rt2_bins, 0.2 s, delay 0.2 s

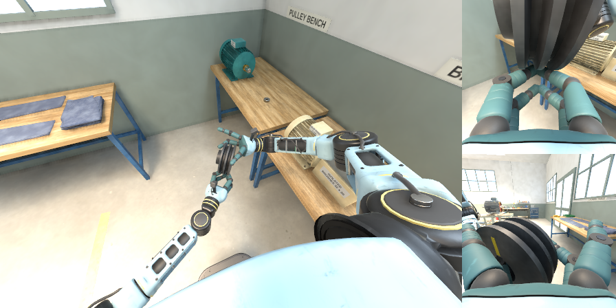R 503 -148 1137, 14 97 21, 99 -14 1, 112, tips 19 -94 114, 19 80 125, -19 16 130, -19 -27 130. L 448 -138 1019, 73 -67 -14, -68 -73 1, 0, tips 18 2 129, 19 -7 130, -19 -5 130, -19 5 130. Base. Head -22 52. Camera 129 -32 1596, 57 -23 -79, -38 -93 0

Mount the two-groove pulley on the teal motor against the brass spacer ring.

0 128 128 128 128 128 128 0 128 128 128 128 128 128 128 128 128 128 128 128 128 128 128 128 128 128 255 128 128 128 128 128 128 128 128 128 128 128 128 168 126 127 128 128
